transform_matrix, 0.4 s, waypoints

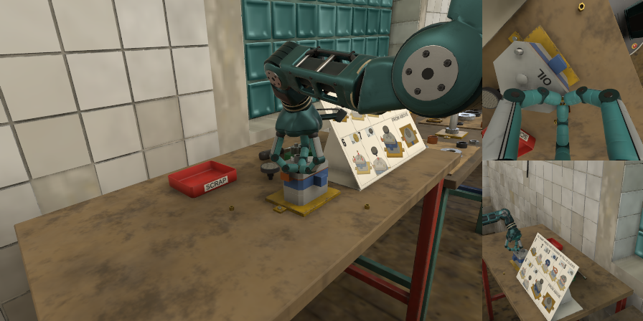R 542 -80 89, -1 0 -100, -51 86 1, 5, tips 0 -11 136, 10 6 136, -9 5 134. Base. Camera 101 353 346, 79 -51 -34, -56 -83 -8
matrix: -0.863 -0.506 -0.011 0.542 -0.506 0.863 0.000 -0.080 0.009 0.006 -1.000 0.089; gripper: 0.005; thumb: 0.000 -0.011 0.136; index: 0.010 0.006 0.136; middle: -0.009 0.005 0.134
base: 0.000 0.000 0.000

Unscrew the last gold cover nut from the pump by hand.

matrix: -0.343 -0.939 0.001 0.542 -0.939 0.343 -0.003 -0.081 0.002 -0.002 -1.000 0.090; gripper: 0.000; thumb: 0.000 -0.011 0.134; index: 0.007 0.005 0.134; middle: -0.008 0.004 0.133
